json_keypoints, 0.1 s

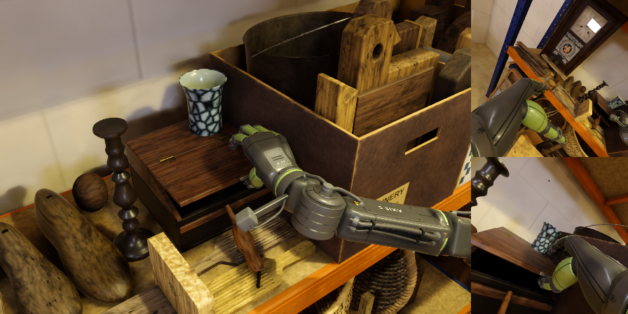R 548 -581 147, 47 -61 -64, 37 -52 77, 51, tips 15 14 125, 21 79 126, 4 79 125, -12 80 122, -27 82 109. L 484 93 210, 6 -95 -31, -99 -10 10, 96, tips 15 12 123, 21 -106 124, 4 -106 125, -13 -107 122, -28 -104 102. Camera 425 80 630, 16 -80 -57, -98 -19 -2
{"right": {"points": [491.5, -508.1, 224.0, 534.6, -562.6, 119.9, 560.6, -599.8, 174.3], "thumb": [15.1, 13.6, 124.5], "index": [20.9, 79.3, 125.6], "middle": [3.9, 79.4, 125.2], "ring": [-12.4, 80.0, 121.9], "little": [-27.5, 82.2, 109.3]}, "left": {"points": [476.6, 206.8, 247.5, 426.8, 87.4, 215.5, 541.7, 98.9, 204.1], "thumb": [15.0, 11.9, 123.1], "index": [21.1, -105.6, 124.2], "middle": [4.0, -106.2, 125.3], "ring": [-12.6, -106.9, 121.5], "little": [-28.2, -104.4, 102.2]}}

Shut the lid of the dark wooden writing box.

{"right": {"points": [491.0, -510.4, 204.1, 533.8, -566.0, 100.8, 558.7, -602.5, 154.0], "thumb": [14.2, 15.4, 124.5], "middle": [3.9, 79.8, 125.2], "ring": [-12.5, 79.9, 121.9]}, "left": {"points": [476.8, 207.0, 247.3, 427.0, 87.5, 215.4, 541.9, 99.0, 204.0]}}
